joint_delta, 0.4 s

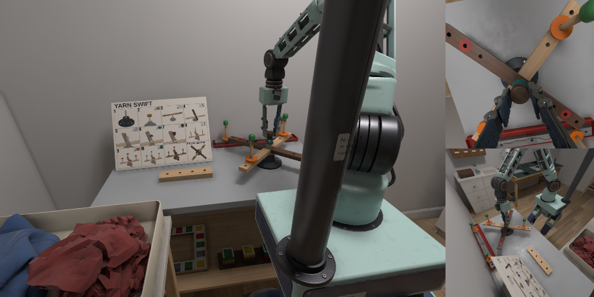R joints 32 32 40 102 -24 55 -168, 515 -14 149, 0 1 -100, -9 100 1, 33. Torso joints 342. Base. Camera -299 287 487, 89 -11 -44, -14 -99 -3

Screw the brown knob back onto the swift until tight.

R495510494504492487506490 B500500500
